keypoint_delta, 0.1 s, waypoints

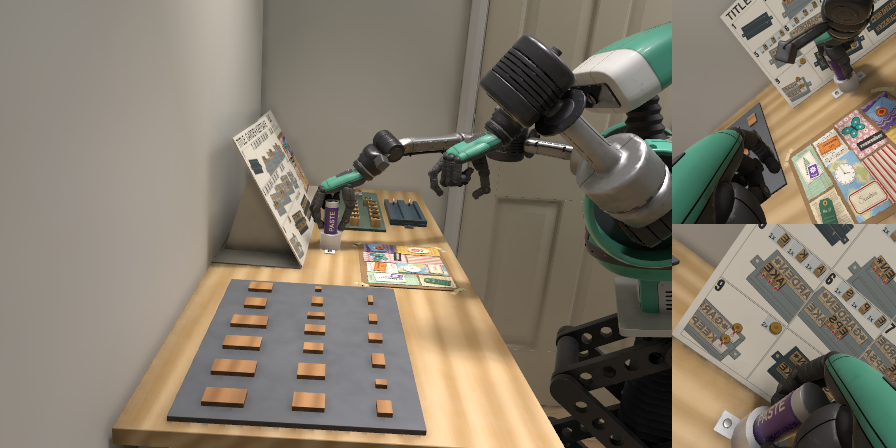R 12 381 1287, -8 100 -4, -100 -8 1, 31, tips 15 22 125, 24 69 126, 6 67 125, -10 43 56, -22 42 51. L 259 259 1121, -1 100 -1, 100 1 0, 37, tips 15 -11 114, 15 -83 115, 6 -44 74, -10 -40 66, -21 -39 59. Base. Camera 440, 2 28 96, 100 -6 0

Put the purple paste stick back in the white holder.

R501501501519501497479497498t500489500i500513500m500514500r500499503l500499503 L499501500505500499496499501t500500500i500499500m500500500r500500499l500500499 B500500500
